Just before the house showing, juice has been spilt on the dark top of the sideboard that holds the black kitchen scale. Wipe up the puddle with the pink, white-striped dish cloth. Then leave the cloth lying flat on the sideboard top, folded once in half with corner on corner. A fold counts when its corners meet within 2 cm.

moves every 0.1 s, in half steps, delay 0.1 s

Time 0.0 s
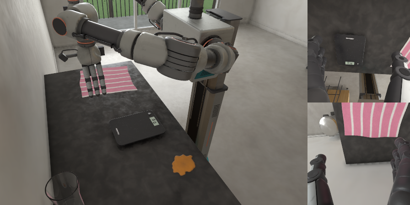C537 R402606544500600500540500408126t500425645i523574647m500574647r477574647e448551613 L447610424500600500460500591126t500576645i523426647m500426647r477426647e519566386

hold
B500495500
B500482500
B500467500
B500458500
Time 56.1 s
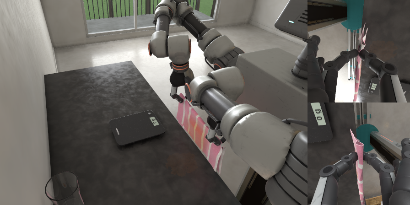C537 R533632433517598508590482540000t500491645i523583643m500508648r477578645e522560508 L558632376517598508410519460000t500510645i523423646m500492647r477422645e554559288

B500445501
B500440500
B500437500
B500434500
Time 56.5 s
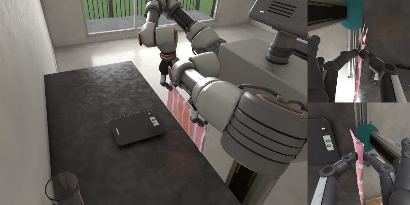C537 R523632456517598508590482540000t500491645i523583643m500508648r477578645e512560530 L548632399517598508410519460000t500510645i523423646m500492647r477422645e544559310

B499432500
B499430501
B500430501
B500431500
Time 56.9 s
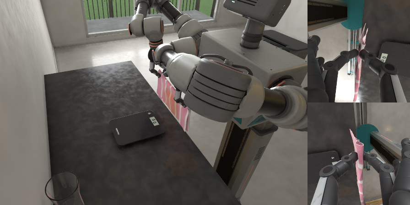C537 R511632484517598508590482540000t500491645i523583643m500508648r477578645e500560557 L536632427517598508410519460000t500510645i523423646m500492647r477422645e532559338

B500432500
B500434500
B500437501
B500441501
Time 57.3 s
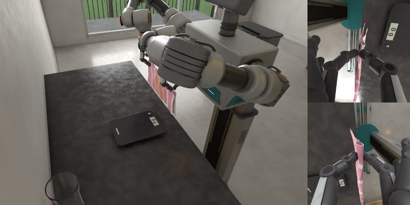C537 R498632511517598508590481540000t500491645i523583643m500508648r477578645e487560585 L523632455517598507410519460000t500510645i523423646m500492647r477422645e520559365

B499446500
B499451500
B500457500
B500464500
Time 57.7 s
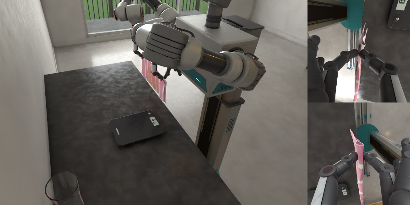C537 R489632533517598507590482540000t500491645i523583643m500508648r477578645e478560607 L514632476517598507410519460000t500510645i523423646m500492647r477422645e510559388

B500471500
B500478500
R502498497 B500485500
B500493500
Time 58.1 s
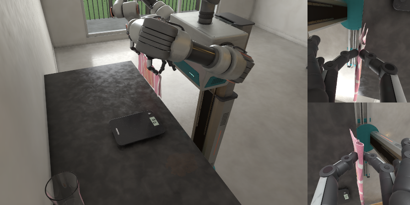C537 R484632543517598507590481540000t500491645i523583643m500508648r477578645e472560620 L509632487517598507410519460000t500510645i523423646m500492647r477422645e505559400

hold
hold
hold
hold
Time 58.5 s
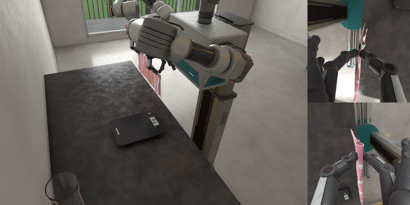C537 R484632544517598508590482540000t500491645i523583643m500508648r477578645e471560621 L509632487517598508410519460000t500510645i523423646m500492647r477422645e504559402

hold
hold
hold
hold
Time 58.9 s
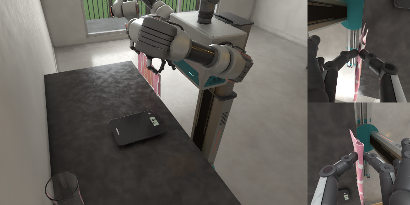C537 R484632544517598508590482540000t500491645i523583643m500508648r477578645e471560621 L509632488517598507410519460000t500510645i523423646m500492647r477422645e504559402

hold
hold
hold
hold
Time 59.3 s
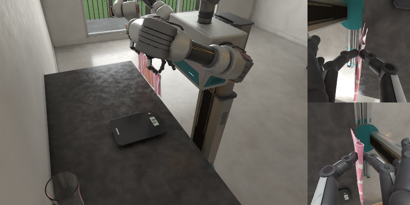C537 R484632544517598508590482540000t500491645i523583643m500508648r477578645e471560621 L509632488517598508410519460000t500510645i523423646m500492647r477422645e504559402

hold
hold
hold
hold
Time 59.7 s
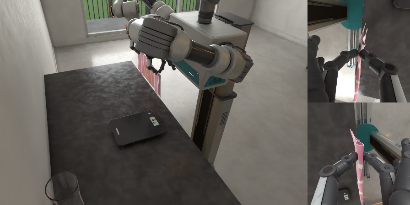C537 R484632544517598508590482540000t500491645i523583643m500508648r477578645e471560621 L509632487517598508410519460000t500510645i523423646m500492647r477422645e504559402

hold
hold
hold
hold
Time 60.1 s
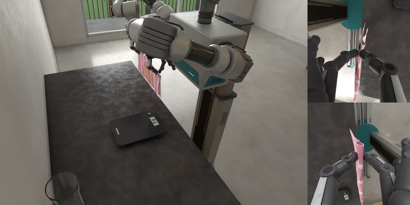C537 R484632544517598508590482540000t500491645i523583643m500508648r477578645e471560621 L509632488517598508410519460000t500510645i523423646m500492647r477422645e504559402

hold
hold
hold
hold
